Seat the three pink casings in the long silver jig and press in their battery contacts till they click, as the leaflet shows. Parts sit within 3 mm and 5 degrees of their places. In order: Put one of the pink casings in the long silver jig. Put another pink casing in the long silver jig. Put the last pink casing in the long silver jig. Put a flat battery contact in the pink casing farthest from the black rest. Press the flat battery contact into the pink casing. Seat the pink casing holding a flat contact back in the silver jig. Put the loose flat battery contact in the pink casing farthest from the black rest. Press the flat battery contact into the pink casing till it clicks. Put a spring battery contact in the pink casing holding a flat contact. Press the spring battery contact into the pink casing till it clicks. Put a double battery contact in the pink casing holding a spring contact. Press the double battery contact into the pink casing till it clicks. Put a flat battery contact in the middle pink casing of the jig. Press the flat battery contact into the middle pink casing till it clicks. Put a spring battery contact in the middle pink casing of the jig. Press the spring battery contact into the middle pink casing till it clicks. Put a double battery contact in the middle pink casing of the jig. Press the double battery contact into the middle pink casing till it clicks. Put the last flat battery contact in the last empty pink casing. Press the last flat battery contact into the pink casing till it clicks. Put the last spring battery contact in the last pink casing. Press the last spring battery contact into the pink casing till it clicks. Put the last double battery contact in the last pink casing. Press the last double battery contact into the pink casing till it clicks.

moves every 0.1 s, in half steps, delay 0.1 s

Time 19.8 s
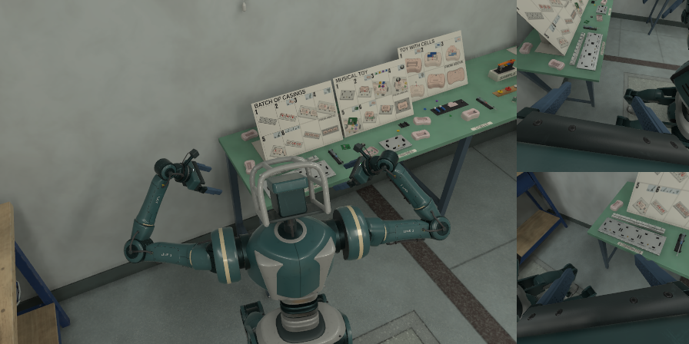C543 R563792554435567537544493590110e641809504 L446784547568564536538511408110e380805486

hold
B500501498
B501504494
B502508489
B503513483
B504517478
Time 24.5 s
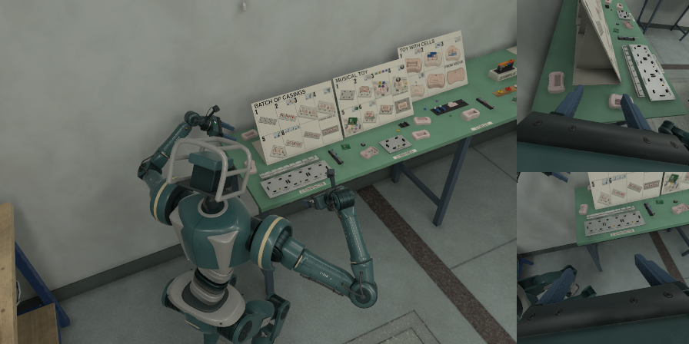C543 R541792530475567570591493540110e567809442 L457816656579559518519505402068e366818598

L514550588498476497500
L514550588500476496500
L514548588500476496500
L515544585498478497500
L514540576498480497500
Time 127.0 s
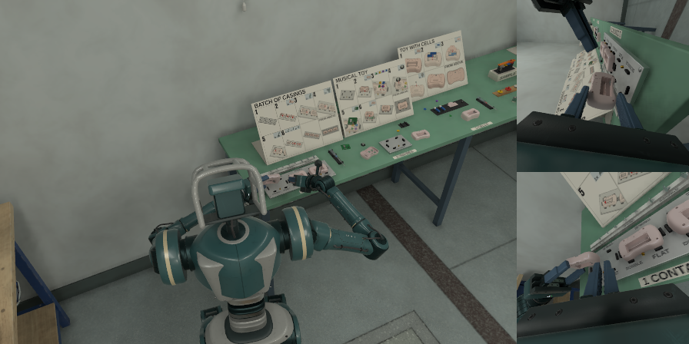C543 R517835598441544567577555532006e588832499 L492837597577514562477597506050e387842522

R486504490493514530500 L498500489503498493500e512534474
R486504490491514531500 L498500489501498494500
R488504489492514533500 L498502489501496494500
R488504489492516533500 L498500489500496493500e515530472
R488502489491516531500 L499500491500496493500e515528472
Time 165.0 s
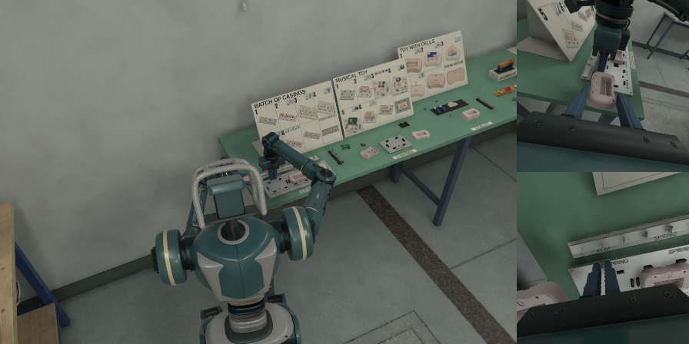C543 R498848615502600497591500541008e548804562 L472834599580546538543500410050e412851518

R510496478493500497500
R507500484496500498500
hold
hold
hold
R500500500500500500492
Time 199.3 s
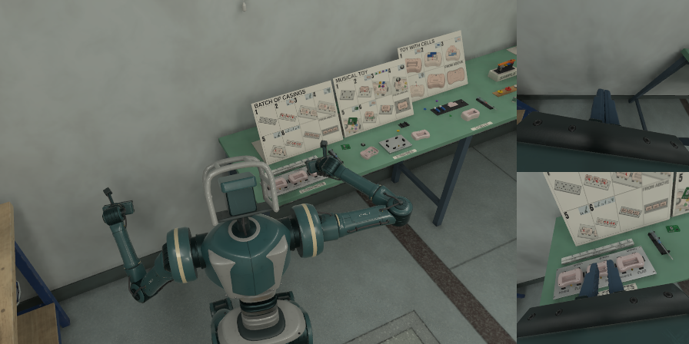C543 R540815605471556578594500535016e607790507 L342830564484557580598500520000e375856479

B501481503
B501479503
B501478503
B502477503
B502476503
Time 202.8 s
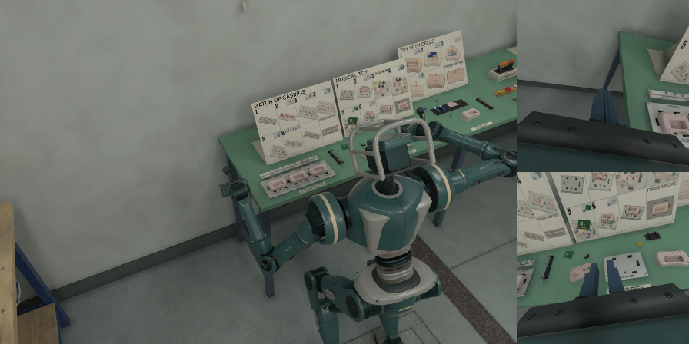C543 R648815653462556574589500546016e728790565 L456830589474557578595500532000e501856509

B503460506
B502461505
B502462505
B502462505
B503463505
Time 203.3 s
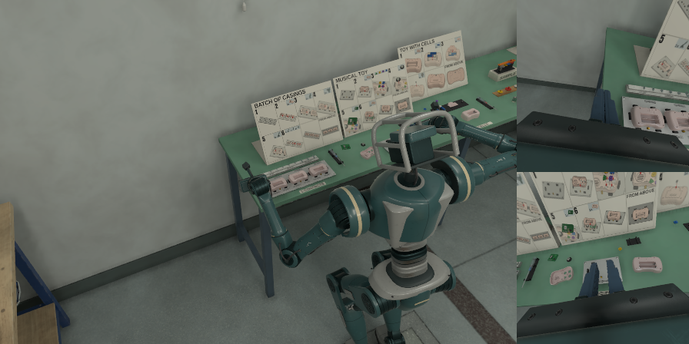C543 R664815662461556573588500548016e747790576 L475830594472557577594500534000e521856515

B503464505
B502464505
B502464504
B502465504
B502467504
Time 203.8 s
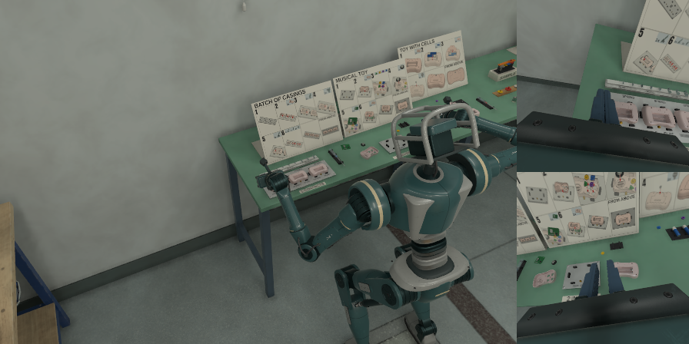C543 R680815671459556572587500549016e764790586 L492830600471557577593500535000e539856521

B502468505
B502469504
B502469504
B502470504
B502471504
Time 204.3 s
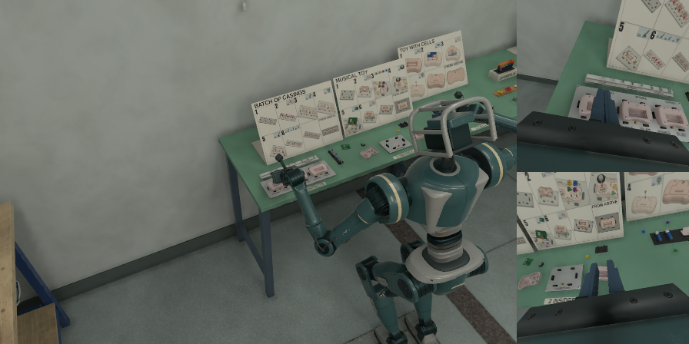C543 R693815679458556572586500550016e776790594 L505830604470557576593500537000e552856526

B501473503
B501474503
B501475504
B502476504
B502477503
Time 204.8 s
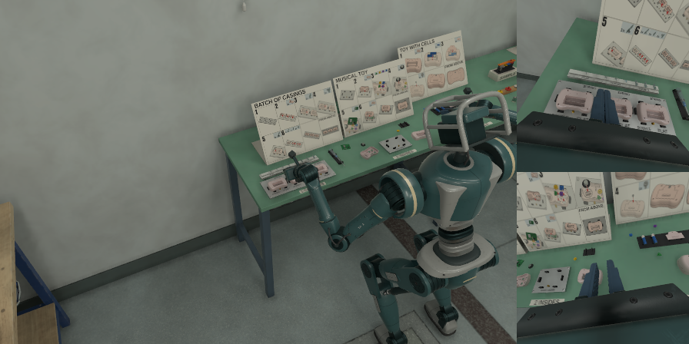C543 R705815686457556571586500552016e790790603 L519830609469557576592500538000e568856531

B501479502
B501480502
B501482503
B501483503
B501484502
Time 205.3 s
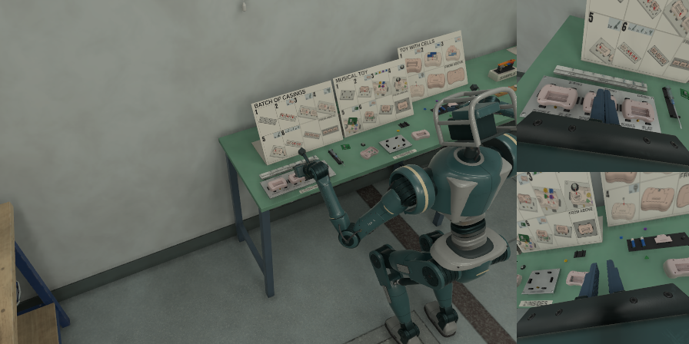C543 R713815691456556571585500552016e798790608 L527830612468557575592500539000e576856535

B501486501
B501487501
B501489502
B500490502
B500492501
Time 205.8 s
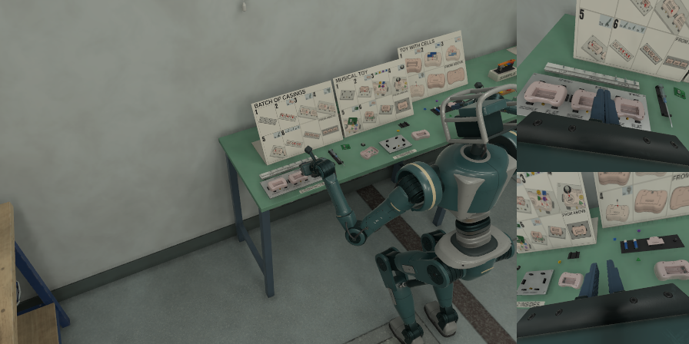C543 R719816695456556570585500553016e805790613 L534830615467558575592500540000e584856538

B500493501
B501495501
B501496500
hold
hold
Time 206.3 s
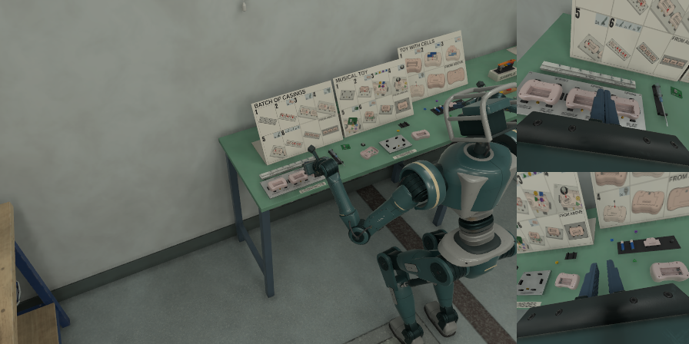C543 R721815696456556570585500553016e807790614 L537830616467558575592500540000e586856539

hold
hold
hold
L480506491
L455512481
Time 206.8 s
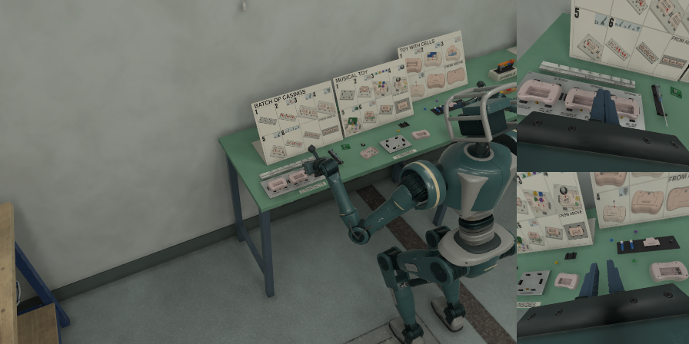C543 R722815696456556570585500553016e807790614 L535830615467558575592500540000e586855538

L431516472
L415520466500498500500e481486488
L410522462e479482492
L417524465499498498500e479482492
L443526477e489490493
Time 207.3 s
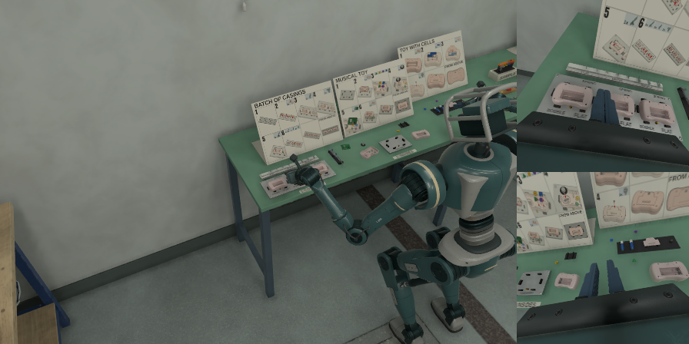C543 R722815696456556570585500553016e807790614 L513836606467558574591499541000e580851535

L471528487e501500494
L490520495e505504497
hold
hold
hold
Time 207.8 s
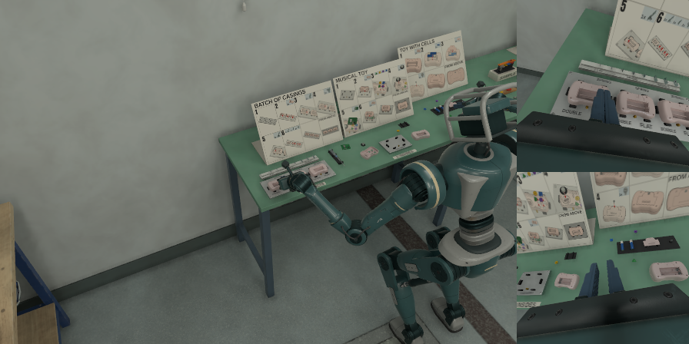C543 R722815696456556570585500553016e807790614 L510840604467558574591499541000e581851534

hold
L499504503
L499510503
L498512501
L500508500
L500506500
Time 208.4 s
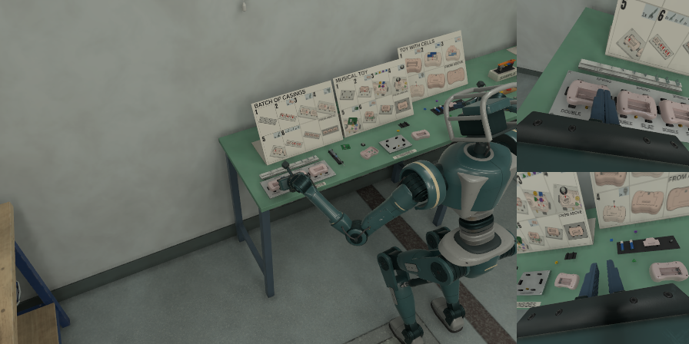C543 R722815696456556570585500553016e807790614 L509842605467558574591499541000e581852534

L500506500
L502506499
L503504501
L501504502
L500506500
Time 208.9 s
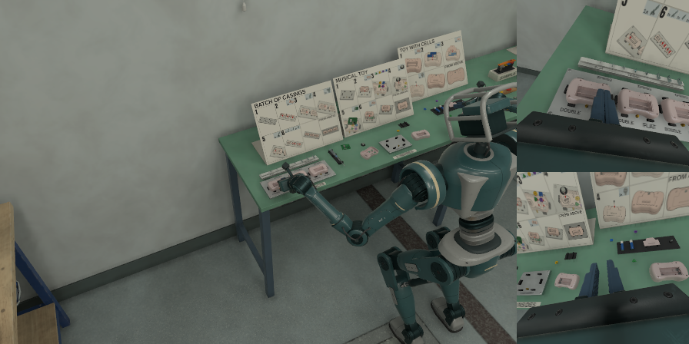C543 R722815696456556570585500553016e807790614 L510843605467558574591499541000e582852534

L500506500
hold
hold
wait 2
L500502500
hold
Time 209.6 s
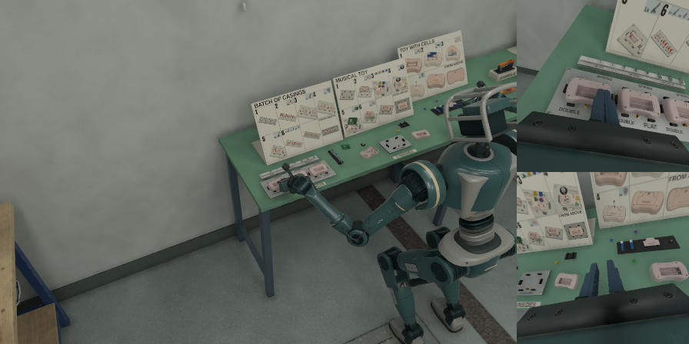C543 R722815696456556570585500553016e807790614 L510844605467558574591499541000e582853534

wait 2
L500500500498500501500
L499500498497500499500
L501500497497500499500
hold
L500500500
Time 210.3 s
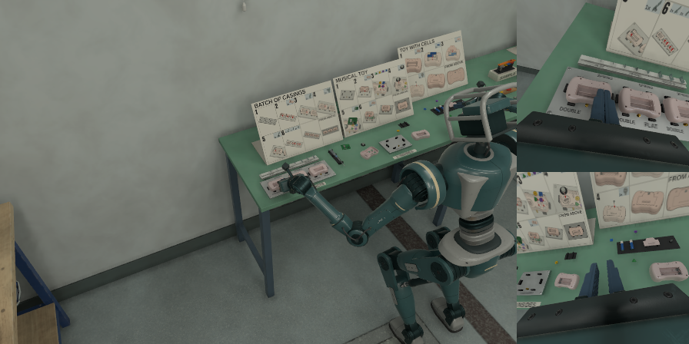C543 R722815696456556570585500553016e807790614 L510845605467560573591500541000e582852534

hold
hold
L500500500503500501500
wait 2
L499500503501500502500
hold
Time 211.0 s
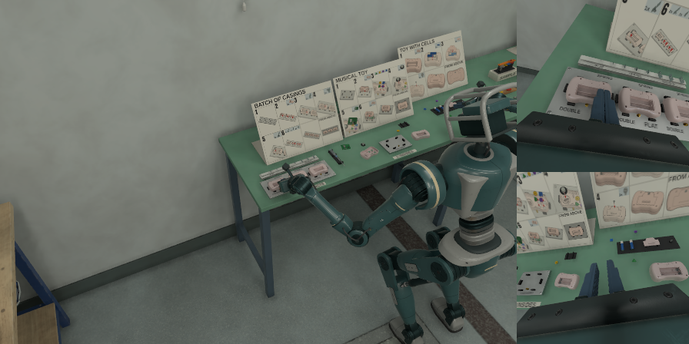C543 R722815696456556570585500553016e807790614 L510845605467559574591500541000e583853534

L500500500
L502500499500500500522
hold
L500500500
hold
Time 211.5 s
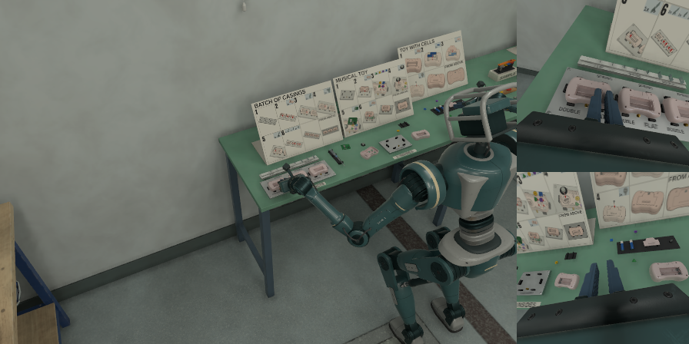C543 R722815696456556570585500553016e807790614 L510845605466558574591500541017e583853534

hold
hold
L500500500497500499500
L503498505490500499500
L509496511483500499500
L511496510479500497500
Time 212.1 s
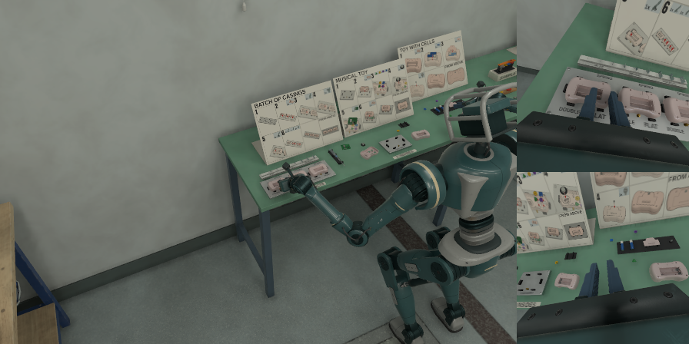C543 R722815696456556570585500553016e807790614 L510844606467562571591502541022e580851534

L508500505480500494500e477478512
L504504502487500494500
L501508502
hold
hold
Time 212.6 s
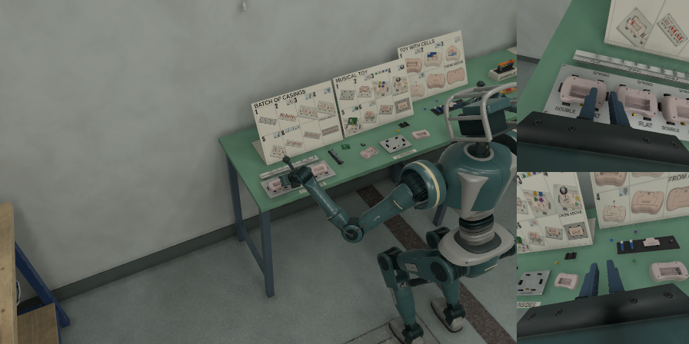C543 R722815696456556570585500553016e807789614 L512845607469571563591504541022e578848535

hold
L500502500
L500504500
L501504502503500493500
L503502501506500487500
L503502501
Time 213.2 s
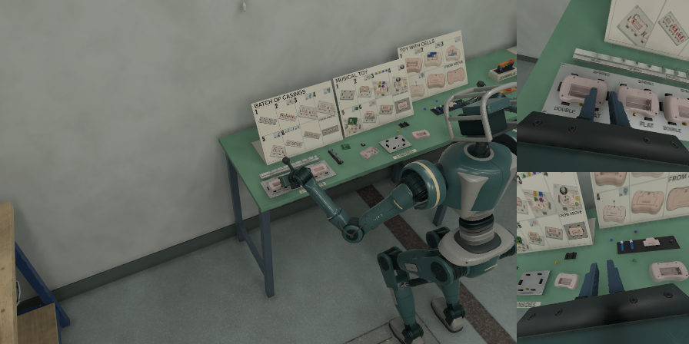C543 R722815696456556570585500553016e807789614 L512846607471571564591500541022e577848536

L501504502502500496500
L502508503501500497500
L505512504
L507518503501500497500
L508526505
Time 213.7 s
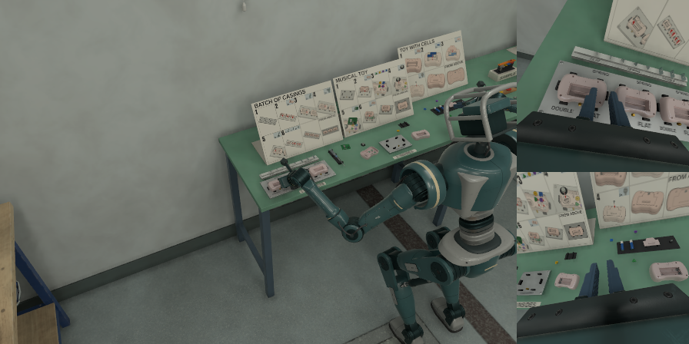C543 R722815696456556570585500553016e807789614 L512846607473570566591497541023e578849536

L508532505
L510536505
hold
hold
L504514502492502495500
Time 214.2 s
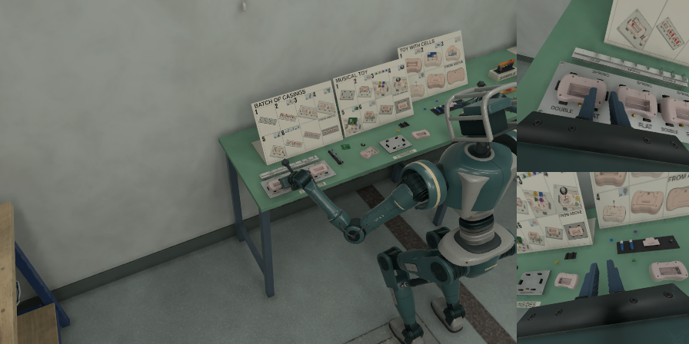C543 R722815696456556570585500553016e807789614 L512846607471568567591498542024e579850535

L500496500491502501500
L499488498494502501500
L502486499
L500492500
Le500502507
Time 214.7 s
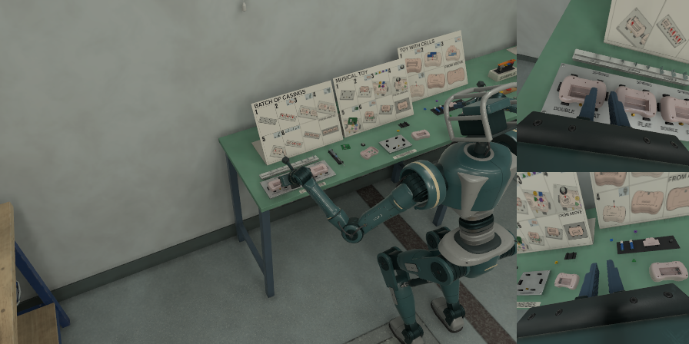C543 R722815696456556570585500553016e807789614 L512845607471571564591501541022e577848535

hold
hold
L500500500499498503500
L498502501498496504500
L498504501498496504500
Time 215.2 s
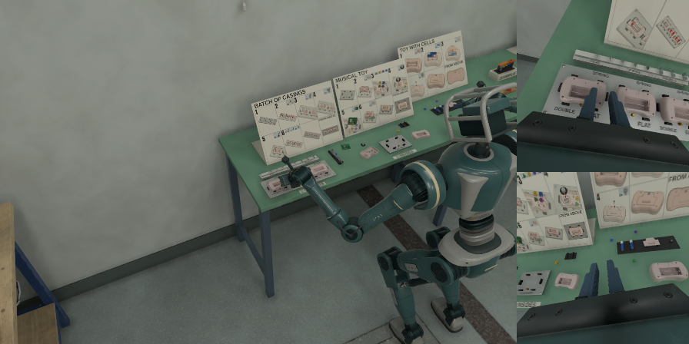C543 R722815696456556570585500553016e807790614 L512844607469571563591502542022e577848536

L500506500
hold
L500502500
hold
hold
L500500500502500496500
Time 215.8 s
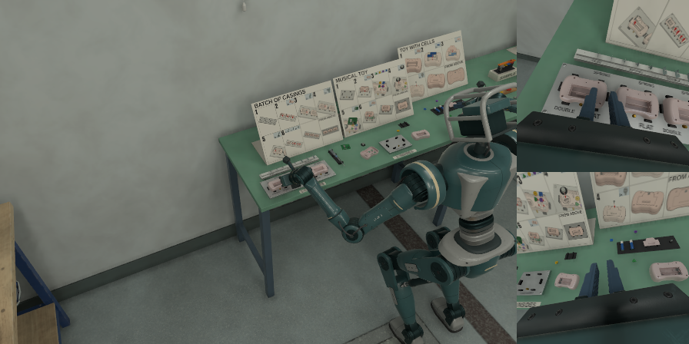C543 R722815696456556570585500553016e807790614 L512845607467571562590504543022e578849535

L503500501505500492500
L503502501503500493500
L500504500
L501506502
hold
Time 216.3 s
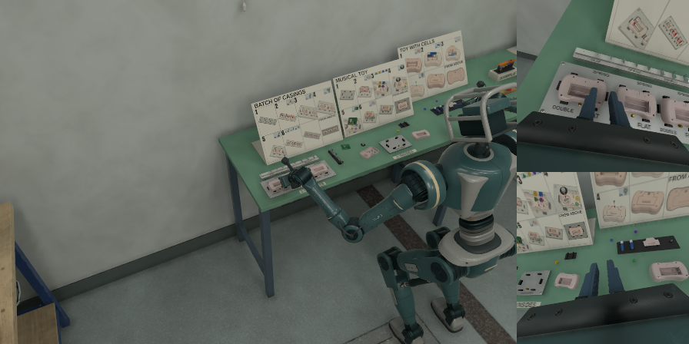C543 R722815696456556570585500553016e807790614 L512846607470571564590499543022e578849536

L501506502
hold
hold
hold
L503508501
L504510502
